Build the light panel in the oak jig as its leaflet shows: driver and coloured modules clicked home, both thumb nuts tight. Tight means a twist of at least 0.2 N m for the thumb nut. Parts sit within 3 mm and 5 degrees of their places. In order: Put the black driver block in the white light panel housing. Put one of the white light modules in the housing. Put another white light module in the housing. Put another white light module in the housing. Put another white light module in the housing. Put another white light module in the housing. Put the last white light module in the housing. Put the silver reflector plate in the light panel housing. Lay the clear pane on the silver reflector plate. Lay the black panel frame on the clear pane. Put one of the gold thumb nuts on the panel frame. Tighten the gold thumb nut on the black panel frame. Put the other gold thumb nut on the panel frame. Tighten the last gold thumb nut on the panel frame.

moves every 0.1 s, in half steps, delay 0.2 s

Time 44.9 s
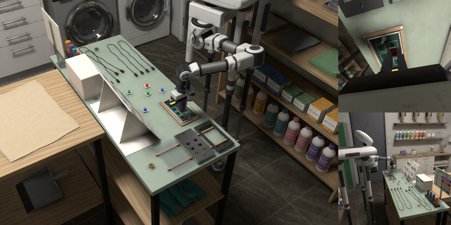C542 R521806594500600499417500444014e606742623

hold
hold
R502516499500498500500
R504530501
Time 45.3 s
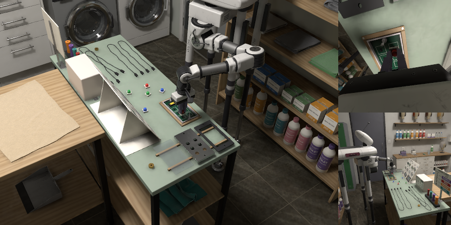C542 R521808594500600500417500445014e607743623

R502534501500498500500
R502526501
R501520502
R501522502
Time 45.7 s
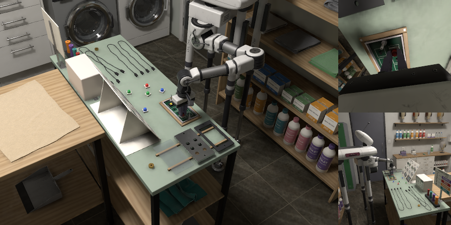C542 R522813594500600500417500444014e607745623

hold
hold
R500506500
R500500500
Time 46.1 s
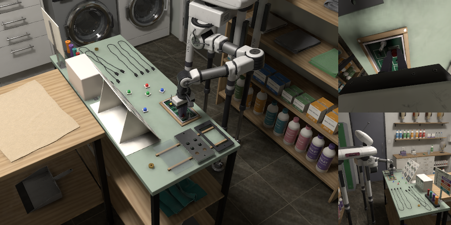C542 R522815594500600499417499444014e607746623

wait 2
R502500499500500500510
R500500500500500500509
hold
R500500500
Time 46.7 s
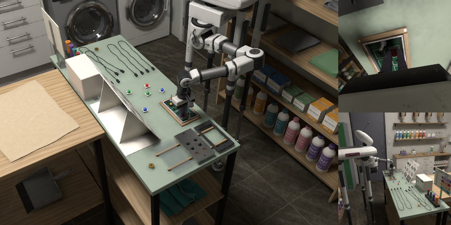C542 R522815594500600500417500444014e607746623

hold
hold
R500498500
R500490500
R500480500
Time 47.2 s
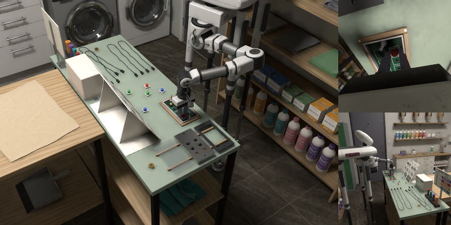C542 R522815594500600500417500444023e607746623

R500466500
R495458506
R476456532
R452462564
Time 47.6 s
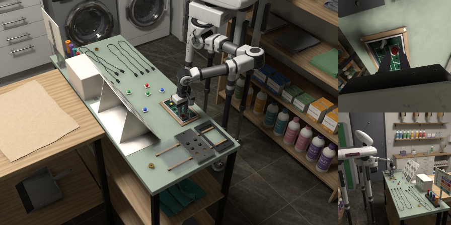C542 R522811594500600500417500444023e607744623

R432478587502502499500
R423492600502504499500e440490459
R418500605500504500500e426492453
R418500605500504500500
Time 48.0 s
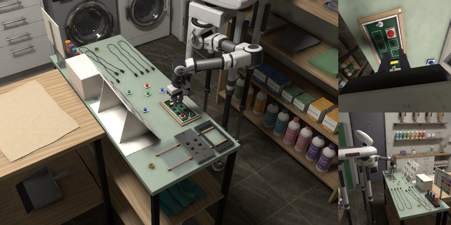C542 R513804605500600500417500444023e602739620

R418500605500504500500
R418500605502504499500
R418500605500504500500
R418502603500504500500
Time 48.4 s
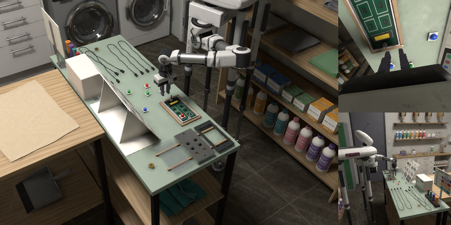C542 R497804626500600499416500446023e585736611

R423504600500504500500
R430506589
R450516565502502501500
R471526538
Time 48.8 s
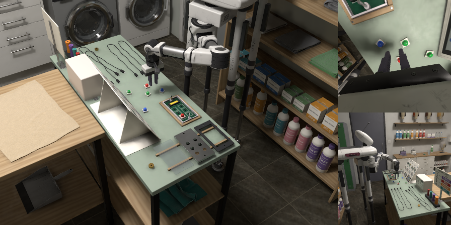C542 R480804647501600499414500449023e558732604

R487522514
hold
R498500501
hold
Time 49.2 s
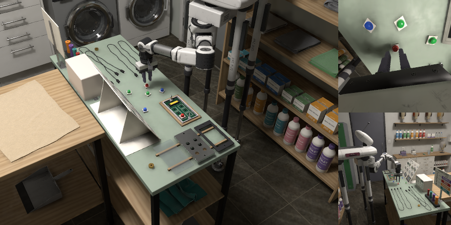C542 R473808657500600500414500449023e544733604

hold
R498512501500500500511
R497524503
R497530503
R498528501
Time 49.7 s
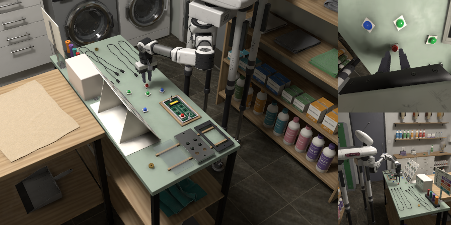C542 R472809657500600500414500449023e544734604

R500526500
R500522500
hold
hold
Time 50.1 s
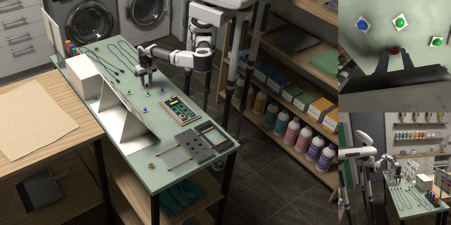C542 R472814657500600500414500449034e542736603

hold
R500500500500500500466
hold
hold
hold
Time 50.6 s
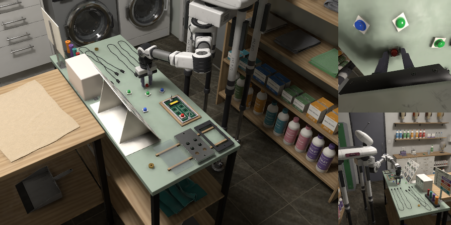C542 R472816657500600500414500449034e542737603

hold
hold
R500496500
R500480500
R501458498
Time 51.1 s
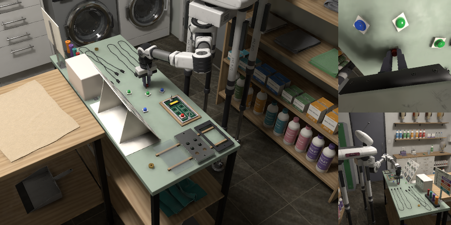C542 R472816657500600500414500449014e542737603

R516436485
R536426467
R564444442500498500500
R585474421
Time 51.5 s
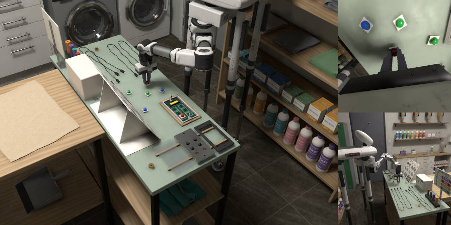C542 R473808656500600500414500450014e545733604

R599496411500496500500
R600500408500496500500
R599500411
R598500409499496498500
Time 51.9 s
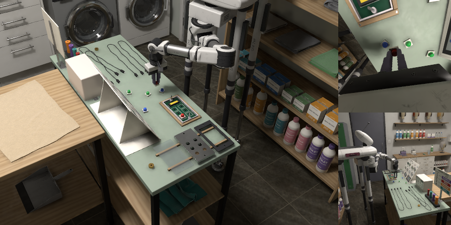C542 R488801642499600500414500448014e572733607

R598500409
R596502409499496498500
R590510415498498501500
R580520425498498501500
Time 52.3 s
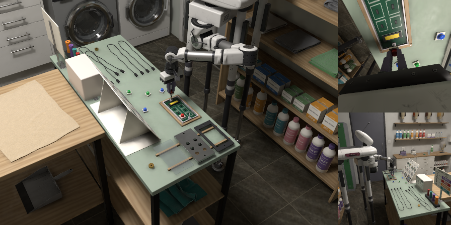C542 R509801623500600500416500446014e599738619

R554532451
R526538476
R506528492
R501512498
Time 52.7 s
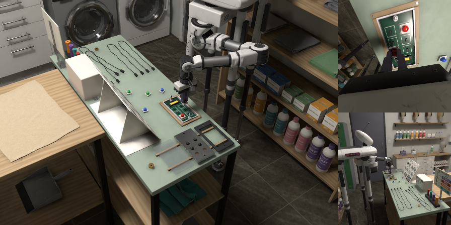C542 R525805609499600500417499445014e613743629

hold
hold
R498516501500498500500
R498532501500496500500
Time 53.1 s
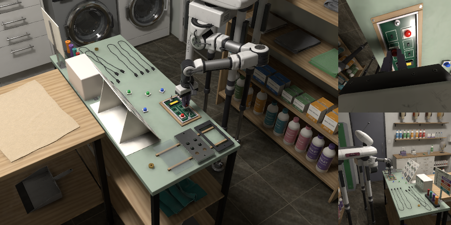C542 R526808608500600500417500445014e614745629

R498536501500496500500
R500526500
R500520500
R500524500
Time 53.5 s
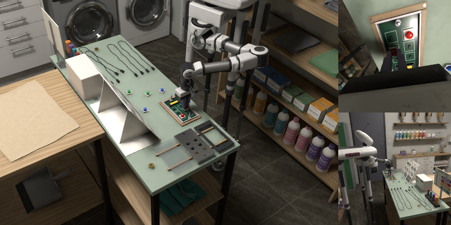C542 R526813608500600500418500443014e614747629

R500526500
R500520500502500499500
R500516500
R500510500
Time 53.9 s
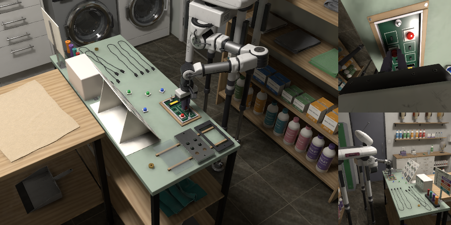C542 R526814608500600499418499443014e614747628

hold
hold
R500492500
R500476500500498500500
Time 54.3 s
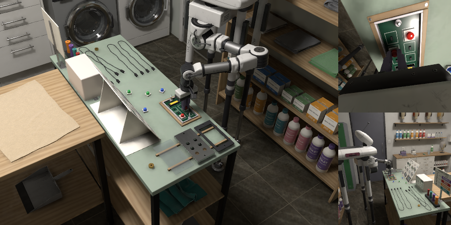C542 R526814608500600500418500443014e613747628

R500472500500492500500
R500482500500482500500
R500494500502464499500
R499498498502448499500
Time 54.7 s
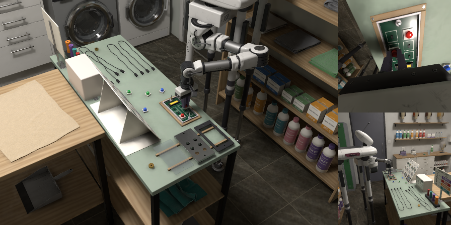C542 R526810608500600500420500440014e614745629

R500498500500436500500e498496501
R500498500500432500500
R501498502500430500500
R500498500500430500500
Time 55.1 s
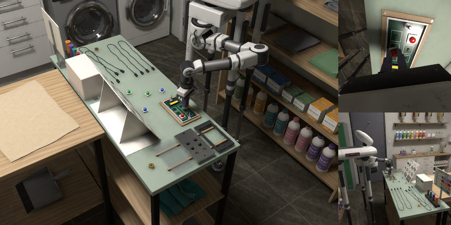C542 R526810608500600500448500415014e613743629

R500498500499430498500
R500498500500430500500
R500498500500430500500
R500498500500430500500
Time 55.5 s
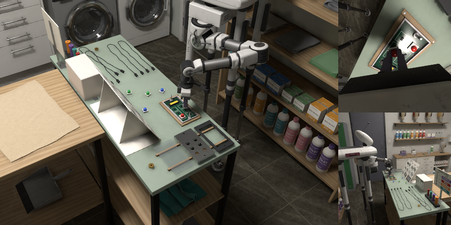C542 R526809608500600500494500400014e613741629

R500498500502434499500
R500498500502438499500
R500498500500454500500
R498498501499470498500e497498497
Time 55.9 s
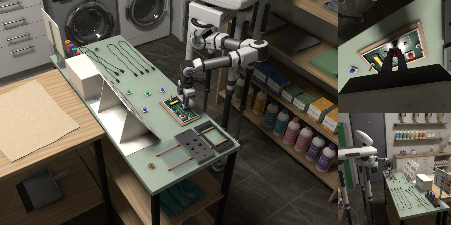C542 R526809608500600500540500409014e613738630

R498498501500486500500
hold
hold
hold
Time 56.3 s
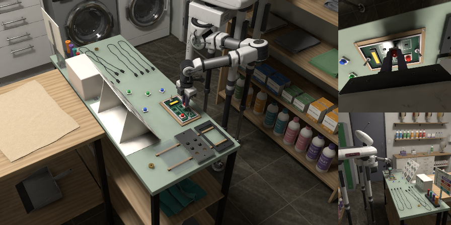C542 R525808608500600500557500418014e612737630

R501518498499502502500
R501534498495502506500
R502538499
R500528500
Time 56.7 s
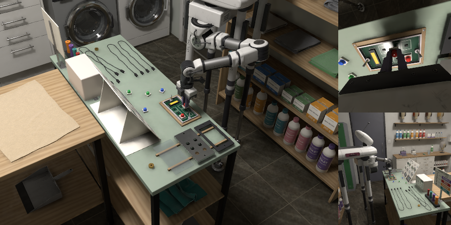C542 R526811607499600500557500418014e613738630

R500522500
R500522500
R500522500
R500514500
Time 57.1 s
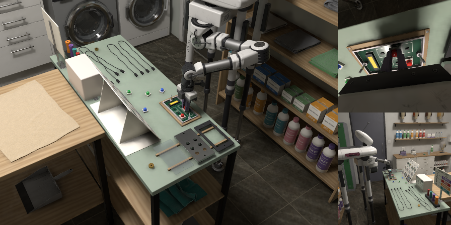C542 R526815607497600498556500417014e614741630

R500508500501500502500
R500504500
hold
hold
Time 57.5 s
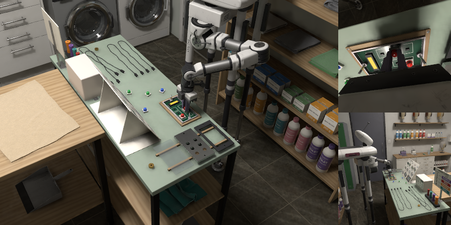C542 R526816607497600498556500417014e614741630

R500500500
hold
hold
hold
R500500500500500500510
R500500500500500500508
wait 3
R500496500
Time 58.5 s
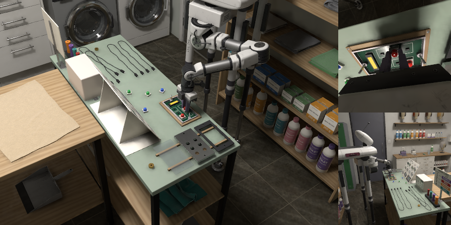C542 R526815607497600498556500417024e614741630

R500488500
R500474500
R498460501
R477452500500502500500
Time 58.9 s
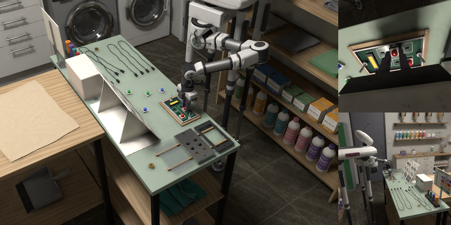C542 R526814607497600498556500417022e614741631

R449452498
R420466496499506502500
R403484495497510505500
R393498498496512507500
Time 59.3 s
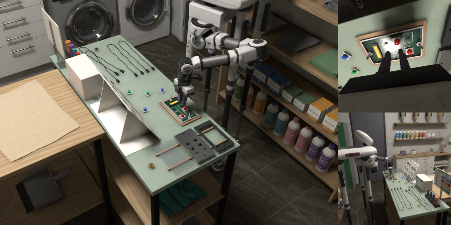C542 R519805607496600498556500417022e611736629

R391502496494512508500
R391500496494512508500
R391500496496512507500
R395502497496512507500
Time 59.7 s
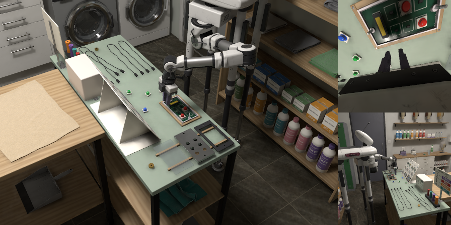C542 R498804606492600495548500412022e595735616

R401506498498510507500
R424514497
R453524497499502502500
R479522500
